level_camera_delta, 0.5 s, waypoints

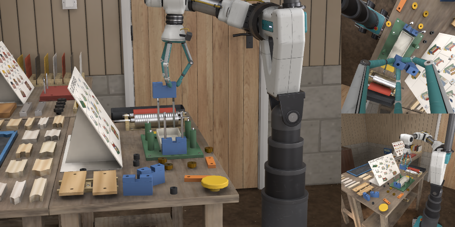R -3 367 1921, -6 100 -2, -99 -6 -10, 23, tips 0 -17 198, 16 9 198, -16 10 199. Base. Camera 588, -1 24 97, 100 2 0

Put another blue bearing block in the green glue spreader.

R502505598500500501485t500507498i486494495m515493495 B500500500
